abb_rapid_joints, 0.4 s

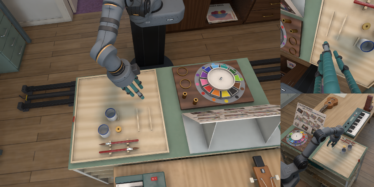R joints 28 -8 39 77 -5 83 -111, 613 -122 113, 2 32 -95, 86 -48 -15, 48. Torso joints 688. Base. Camera 1063 -104 880, -50 -1 -87, 10 99 -7
MoveAbsJ [27.6,-8.0,39.5,77.0,-4.8,83.2,-110.6], vmax, fine, tool0;
g_MoveTo 47.8;
Set_torso [687.7];
Set_base [0.0,0.0,0.0];

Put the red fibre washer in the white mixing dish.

MoveAbsJ [27.7,-8.0,39.3,76.9,-4.8,83.4,-110.8], vmax, fine, tool0;
Set_base [0.3,-59.7,-0.1];
